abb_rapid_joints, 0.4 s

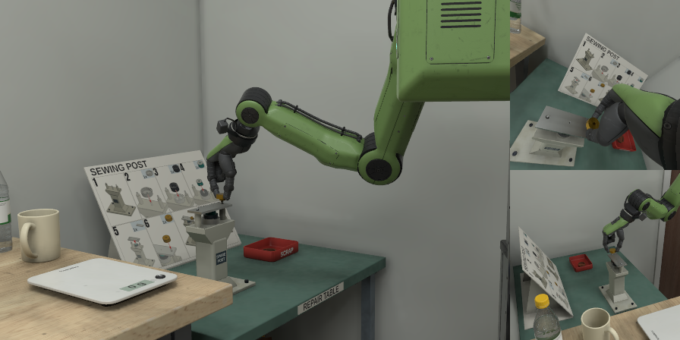R joints 10 25 110 -93 44, 502 -344 1001, 0 0 -100, 74 -67 0, 11, tips 15 30 124, 16 66 125, 7 45 63, -10 43 56. Torso joints 840. Base. Camera 161 1093 1265, 18 -97 -14, -98 -18 -2
MoveAbsJ [10.0,25.2,110.1,-92.7,44.0], vmax, fine, tool0;
g_MoveTo 10.5;
Set_thumb [15.5,29.7,123.8];
Set_index [15.8,65.7,125.3];
Set_middle [6.5,44.8,62.8];
Set_ring [-10.5,43.0,56.0];
Set_torso [840.1];
Set_base [0.0,0.0,0.0];

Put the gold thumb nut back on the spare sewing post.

MoveAbsJ [9.7,25.0,109.9,-92.0,43.7], vmax, fine, tool0;
g_MoveTo 0.0;
Set_thumb [16.2,41.2,120.5];
Set_index [16.4,54.0,121.4];
Set_middle [6.5,44.8,62.7];
Set_ring [-10.5,43.0,55.9];
